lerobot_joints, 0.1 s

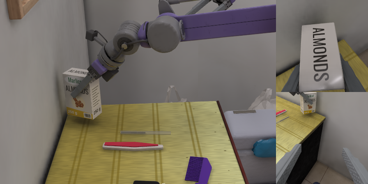R joints 48 -3 113 69 72 89, 400 -366 221, 78 37 -51, 45 -89 5, 80. L joints -15 50 88 10 37 162, 759 -79 105, 62 -31 -72, -45 -90 0, 50. Torso joints 180. Camera 563 1099 618, 3 -91 -41, -100 -1 -4
{"right_j1.pos": 47.8, "right_j2.pos": -3.0, "right_j3.pos": 112.8, "right_j4.pos": 68.6, "right_j5.pos": 72.3, "right_j6.pos": 88.7, "right_grip.pos": 100, "left_j1.pos": -15.5, "left_j2.pos": 49.6, "left_j3.pos": 88.2, "left_j4.pos": 9.7, "left_j5.pos": 36.8, "left_j6.pos": 162.2, "left_grip.pos": 62, "t1.pos": 179.7}

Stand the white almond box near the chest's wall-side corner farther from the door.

{"right_j1.pos": 47.9, "right_j2.pos": -3.0, "right_j3.pos": 112.8, "right_j4.pos": 68.6, "right_j5.pos": 72.4, "right_j6.pos": 88.6, "right_grip.pos": 100, "left_j1.pos": -14.8, "left_j2.pos": 53.9, "left_j3.pos": 86.9, "left_j4.pos": 10.5, "left_j5.pos": 36.7, "left_j6.pos": 161.2, "left_grip.pos": 59, "t1.pos": 179.8}
